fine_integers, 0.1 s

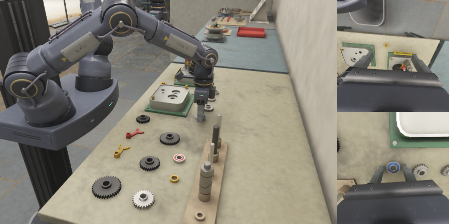R 551 68 871, 0 0 -100, -8 100 0, 54. L 283 377 1068, 0 0 -100, 0 100 0, 110. Base. Camera 679 -784 1358, -25 84 -49, 96 29 0
55087,6806,87070,1268,-31364,-35,5363,28310,37716,106800,-2,-31394,6,11000,0,0,0

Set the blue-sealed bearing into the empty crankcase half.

55052,6800,86997,1271,-31365,-51,1363,28307,37739,106791,-1,-31392,-2,11000,-1,-1,0
